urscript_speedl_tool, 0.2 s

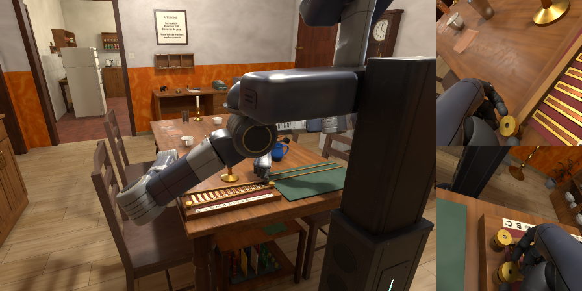R 209 566 1007, 0 100 -1, -19 -1 -98, 18, tips 17 24 107, 17 70 108, 7 44 74, -10 40 66, -22 39 59. L -156 566 905, 1 100 0, -9 0 -100, 18, tips 17 -24 106, 17 -70 108, 7 -43 74, -10 -40 66, -22 -40 59. Base. Camera 1375, -1 36 93, 100 1 0

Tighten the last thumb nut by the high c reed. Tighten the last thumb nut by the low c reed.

speedl(in_tool([-0.003, 0.003, -0.003, -0.01, 0.00, -0.07]), a=5) # right
rq_move(223) # right
set_thumb([0.000, 0.000, 0.000]) # right
set_index([0.000, 0.000, 0.000]) # right
set_middle([0.000, 0.000, 0.000]) # right
set_ring([0.000, 0.000, 0.000]) # right
set_little([0.000, 0.000, 0.000]) # right
speedl(in_tool([0.000, -0.002, -0.005, 0.00, 0.01, -0.05]), a=5) # left
rq_move(224) # left
set_thumb([0.000, 0.000, 0.000]) # left
set_index([0.000, 0.000, 0.000]) # left
set_middle([0.000, 0.000, 0.000]) # left
set_ring([0.000, 0.000, 0.000]) # left
set_little([0.000, 0.000, 0.000]) # left
set_base([0.000, 0.000, 0.00])
